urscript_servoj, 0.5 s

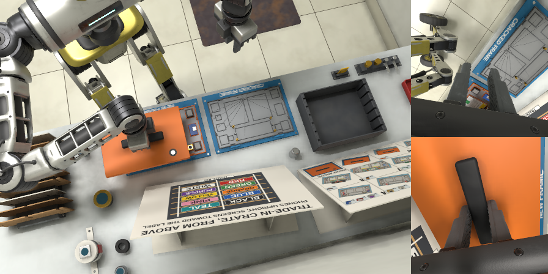R joints 76 32 -77 118 -97 101 17, 353 -84 90, 0 0 -100, -92 38 0, 23. L joints 122 70 -102 130 -69 97 -30, 310 255 201, 0 0 -100, 100 -1 0, 25. Torso joints 323. Base. Camera 685 -84 989, -25 15 -96, 58 81 -2
servoj([1.3320, 0.5584, -1.3364, 2.0667, -1.6977, 1.7608, 0.2968]) # right
rq_move(201) # right
servoj([2.1330, 1.2147, -1.7725, 2.2717, -1.2099, 1.6994, -0.5164]) # left
rq_move(197) # left
set_torso([0.323])
set_base([0.000, 0.000, 0.0000])

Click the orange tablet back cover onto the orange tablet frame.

servoj([1.3119, 0.4151, -1.3828, 1.9761, -1.7569, 1.7361, 0.3459]) # right
rq_move(224) # right
servoj([2.1329, 1.2157, -1.7724, 2.2718, -1.2098, 1.6990, -0.5169]) # left
set_base([0.000, 0.000, 0.0002])
